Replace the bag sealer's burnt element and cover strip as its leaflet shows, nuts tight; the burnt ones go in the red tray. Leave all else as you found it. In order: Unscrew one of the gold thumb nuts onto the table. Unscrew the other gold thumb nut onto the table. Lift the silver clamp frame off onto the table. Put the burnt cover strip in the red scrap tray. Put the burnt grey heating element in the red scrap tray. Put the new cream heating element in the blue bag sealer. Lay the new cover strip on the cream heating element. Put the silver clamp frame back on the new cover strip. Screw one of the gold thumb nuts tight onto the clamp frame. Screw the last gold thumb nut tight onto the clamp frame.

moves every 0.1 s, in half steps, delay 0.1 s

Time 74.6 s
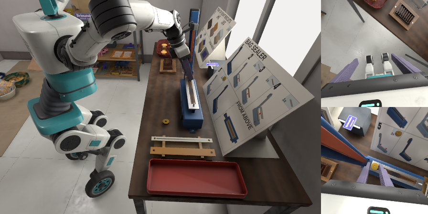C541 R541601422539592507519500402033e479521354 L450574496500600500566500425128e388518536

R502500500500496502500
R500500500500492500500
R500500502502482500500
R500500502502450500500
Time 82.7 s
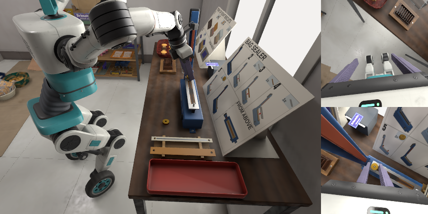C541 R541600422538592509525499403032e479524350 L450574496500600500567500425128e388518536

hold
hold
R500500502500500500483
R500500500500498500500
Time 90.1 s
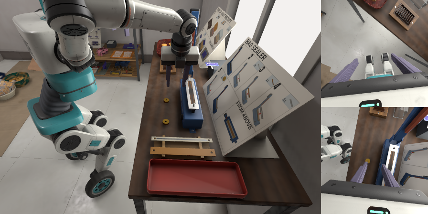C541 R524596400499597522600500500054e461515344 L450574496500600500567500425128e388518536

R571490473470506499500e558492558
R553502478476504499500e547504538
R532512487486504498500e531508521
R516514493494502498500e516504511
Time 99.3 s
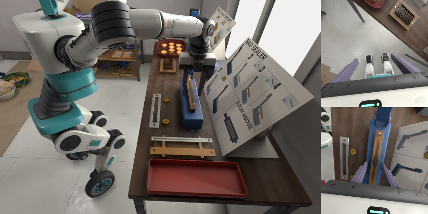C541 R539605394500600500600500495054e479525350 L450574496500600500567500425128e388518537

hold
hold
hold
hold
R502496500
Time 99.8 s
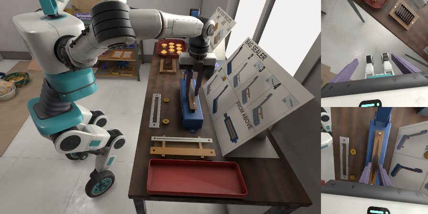C541 R539605394500600500600500495027e479525350 L450574496500600500566500425128e388518537

R502492500
R496488500
R494480500
R498474500
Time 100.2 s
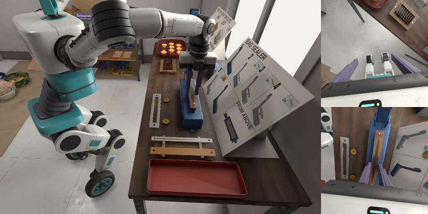C541 R539603394500600500600500495027e479524350 L450574496500600500567500425128e388518537

R502470492500504500500
R499470474500514500500
R494476450500526500500
R492486430500536500500
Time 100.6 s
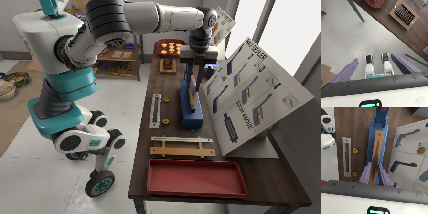C541 R539597392500600500600500491027e477522349 L450574496500600500567500425128e388518537

R489494418500544500500
R489498412498548500500
R489502408498548502500
R489504408498548502500
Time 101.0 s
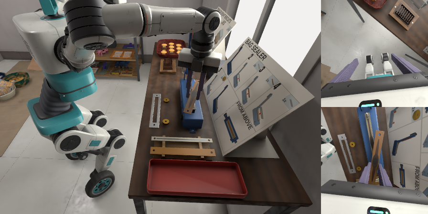C541 R536595375501600501592500460027e468522343 L450574496500600500566500425128e388518537

R489504410498548500500
R489502410498548500500
R489502408498548500500
R489504408498548500500
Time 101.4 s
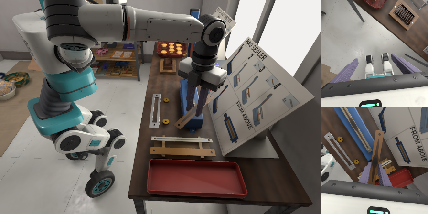C541 R534596355500600501571500430027e461521339 L450574496500600500567500425128e388518537

R489504410498548500500
R489504410498548500500
R489506410498548500500
R489510410498548500500
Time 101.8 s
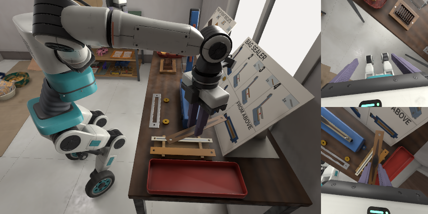C541 R532597335500600500541500409027e457521337 L450574496500600500567500425128e387518537

R491522414500546500500
R491536420500542500500
R492546436498532500500
R495550458498522500500
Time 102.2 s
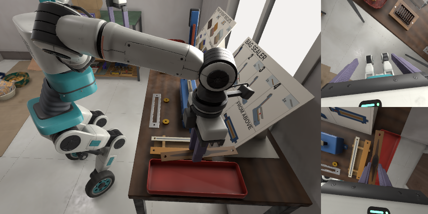C541 R529602316500600501507501400027e458524335 L450574496500600500567500425128e387518537

R497544478498512500500
R500532492
R500520500
hold
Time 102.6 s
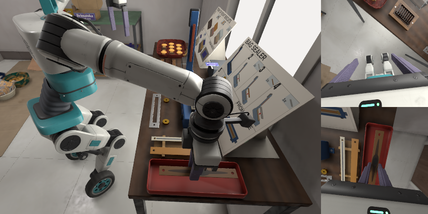C541 R529611310500600500496500400027e459528333 L450574496500600500567500425128e387518537

hold
hold
hold
hold
R502512502500502500500
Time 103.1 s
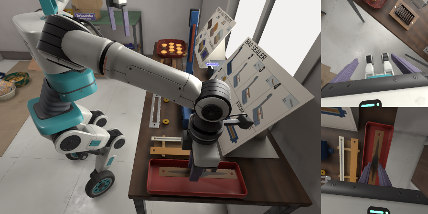C541 R529612310500600500496500400027e459528333 L450574496500600500567500425128e388518537

R502524504500504500500
R500536504
R500538502
R500532502
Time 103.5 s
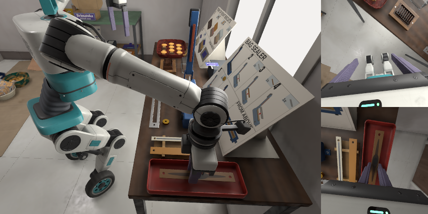C541 R529618310500600500494500400027e460529333 L450574496500600500566500425128e388518537

R500522500
hold
R500502500
hold
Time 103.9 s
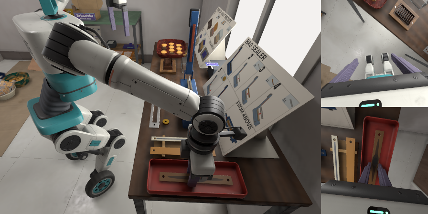C541 R529622310500600500494500400027e461531333 L450574496500600500566500425128e388518537

hold
hold
R500500500500500500510
R500500500500500500505
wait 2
R500496500
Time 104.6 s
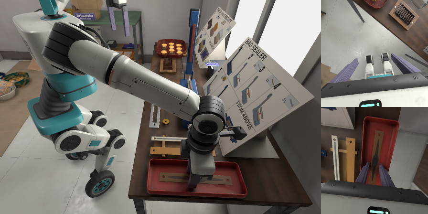C541 R529622310500600500494500400037e461531333 L450574496500600500567500425128e388518537

R500488500
R500476500
R500466500
R500458500
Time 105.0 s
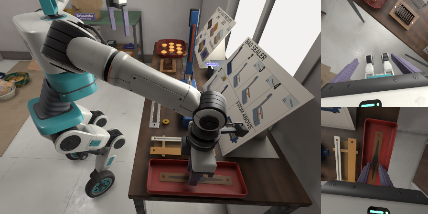C541 R529618310500600500494500400032e460530333 L450574496500600500567500425128e388518537

R500450502
R500438512500494500500
R503426526500486500500
R506424546500476500500
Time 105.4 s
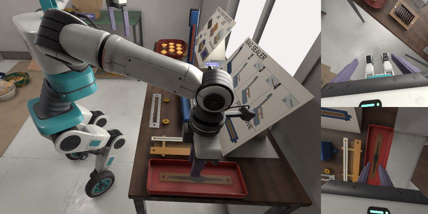C541 R529606312500600500497500400032e459526334 L450574496500600500566500425128e388518537

R508436566500464502500
R509456582500454502500
R511478590502450500500
R511490592502450500500
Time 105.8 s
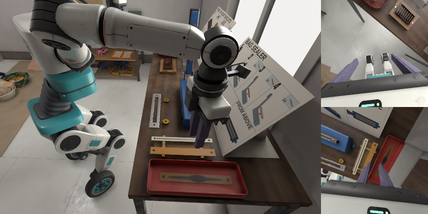C541 R531594328500600499526499404032e457520338 L450574496500600500567500425128e388518537

R511498592502452500500
R511500592502452500500
R511500592502450500500
R511500592502450500500
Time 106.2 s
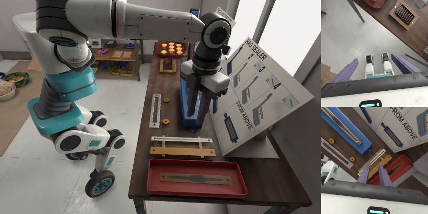C541 R533593348500600499560499420032e458519339 L450574496500600500567500425128e388518536

R511502592500450500500
R511502592500450500500
R511500594502450500500
R511502592502450500500e539506523
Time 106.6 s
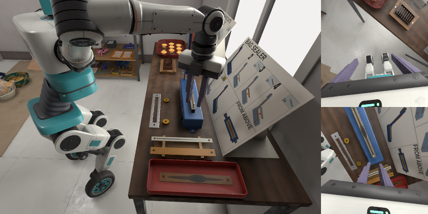C541 R536593368500600499586499449032e464520342 L450574496500600500567500425128e388518536

R511506592502450500500e541504527
R511516588502454500500
R511526580502458500500
R508536560502468500500
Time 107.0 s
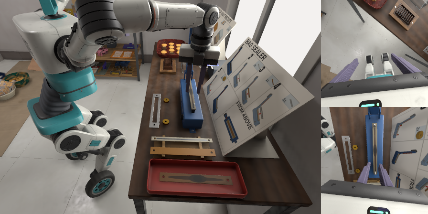C541 R538595388500600499599500483032e473521348 L450574496500600500566500425128e388518536

R505544532502482500500
R502542512
R500532504502498500500
R500518500
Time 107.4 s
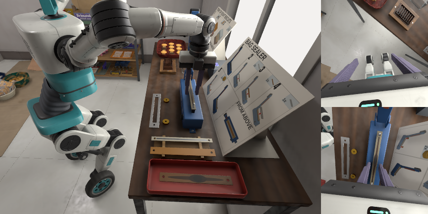C541 R539604394500600500600500495032e479524350 L450574496500600500566500425128e388518537

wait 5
R500500500500500500477
hold
hold
hold
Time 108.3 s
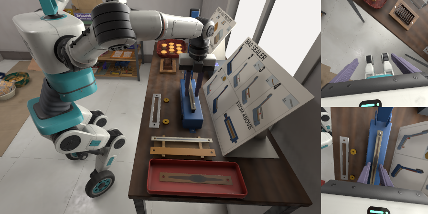C541 R539606394500600500600500496032e479525350 L450574496500600500567500425128e388518537

hold
hold
R500496500
R500488500
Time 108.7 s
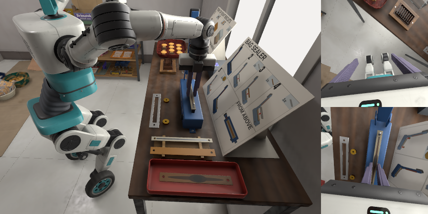C541 R539606394500600500600500496017e479525350 L450574496500600500567500425128e388518537

R500476500
R500466500
R500462490500506500500
R497466472500516500500
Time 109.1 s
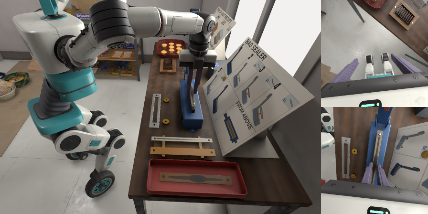C541 R539601394500600500600500496017e479524350 L450574496500600500567500425128e388518537

R494476450500526500500
R491486428500538500500
R491494416498546500500
R489500410498548500500e459488479
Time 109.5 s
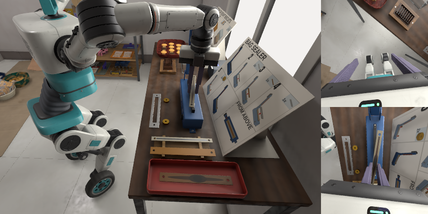C541 R538595384500600501597500476017e473523346 L450574496500600500566500425128e388518537

R489502408498548500500
R489502410498548500500
R489504410498546502500
R489504410498548502500
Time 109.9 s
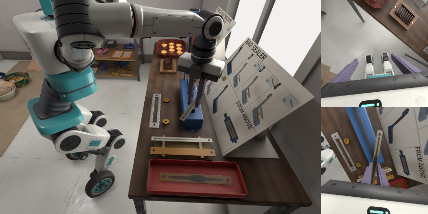C541 R535596364500600501582500443017e464521341 L450574496500600500567500425128e388518537

R489504410498548500500
R489502410498548500500
R489502410500548500500
R489504410498548500500
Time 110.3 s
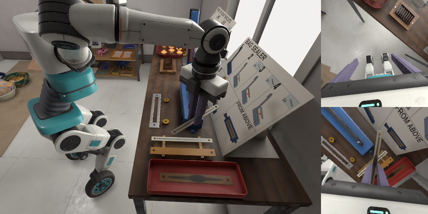C541 R533596344500600500556500417017e459520338 L450574496500600500567500425128e387518537

R491506410498546500500
R489512410498546500500
R489524414498546500500
R491536420498542500500
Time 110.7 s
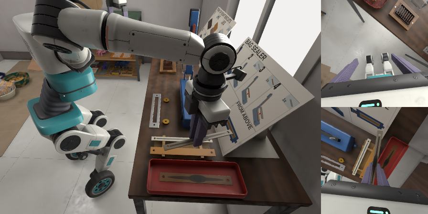C541 R531598325500600501523501403017e457522337 L450574496500600500567500425128e387518537

R494544438498532500500
R497550460498522500500
R497544478498512500500
R500532490
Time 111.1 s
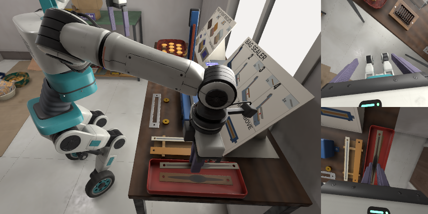C541 R529607311500600500498500400017e459527334 L450574496500600500566500425128e387518537

R500520498
R500508500500500500500
hold
hold
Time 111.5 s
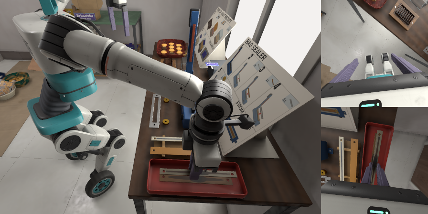C541 R529612310500600500496500400017e460528334 L450574496500600500567500425128e387518537

hold
hold
R498510504500502500500
R498524506500504500500
R500534504
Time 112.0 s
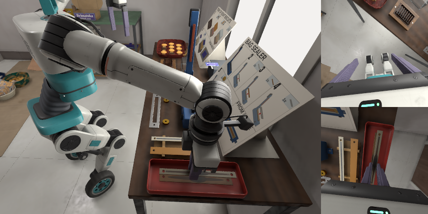C541 R529614310500600500494500400017e460528334 L450574496500600500567500425128e388518537

R500536502
R500530500
R500520500
R500510500
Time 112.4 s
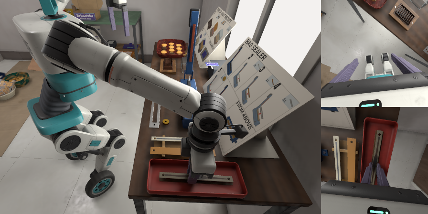C541 R529621310500600500494500400017e461530333 L450574496500600500566500425128e388518537

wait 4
R500500500500500500515
hold
hold
hold
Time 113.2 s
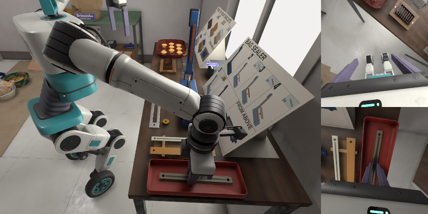C541 R529622310500600500494500400021e461531333 L450574496500600500567500425128e388518537

hold
hold
R500494500
R500486500
R500476500
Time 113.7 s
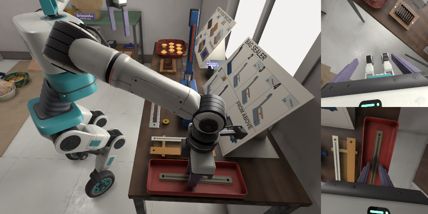C541 R529621310500600500494500400032e461531333 L450574496500600500567500425128e388518537

R500468500
R498464510
R493464530
R488468554
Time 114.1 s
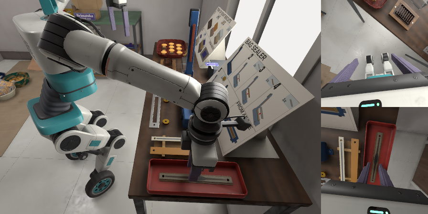C541 R528614312500600500494500400032e460528334 L450574496500600500567500425128e388518537

R485476581500498500500
R483486597
R481494599
R483500589502498500500
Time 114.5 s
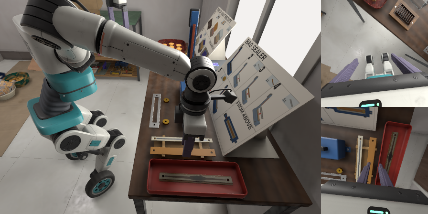C541 R525609330500600499495499400032e454519337 L450574496500600500567500425128e388518536

R486506571
R490514550
R493518528
R498514514
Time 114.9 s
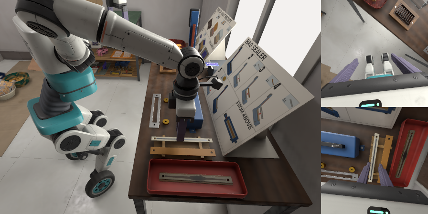C541 R522611344500600499496499400032e453515340 L450574496500600500567500425128e388518536

hold
R500502502
hold
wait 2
R500508500
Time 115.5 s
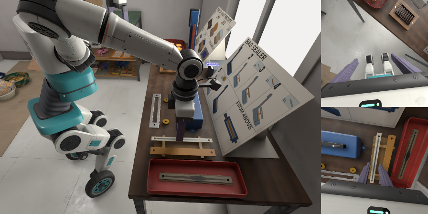C541 R522612345500600500496500400032e453515340 L450574496500600500566500425128e388518537

R498518500
R498526500
R498528500
R500524500
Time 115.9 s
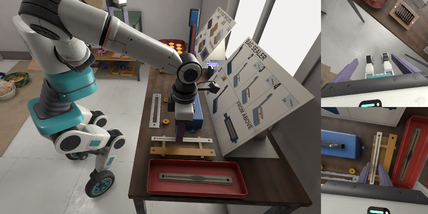C541 R522616345500600500496500400032e454516340 L450574496500600500566500425128e388518537

R500516500
hold
hold
R500500500
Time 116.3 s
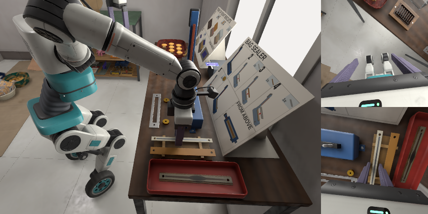C541 R522620345500600500496500400032e455517340 L450574496500600500567500425128e388518537

hold
hold
R500500500500500500477
hold
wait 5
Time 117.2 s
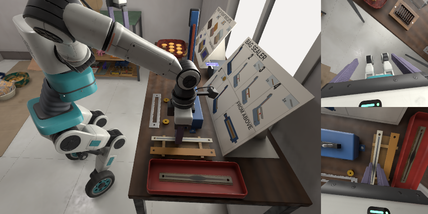C541 R522620345500600500496500400017e455517340 L450574496500600500567500425128e388518537

hold
R500496500
R500488500
R500478500
R502468500500498500500
R504454508500492500500
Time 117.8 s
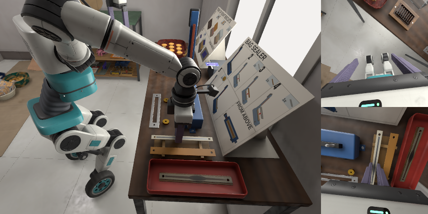C541 R522617345500600500495500400017e454516340 L450574496500600500566500425128e388518537

R507438518500482500500
R509434530500472500500
R513442542500464502500
R518458547500458502500
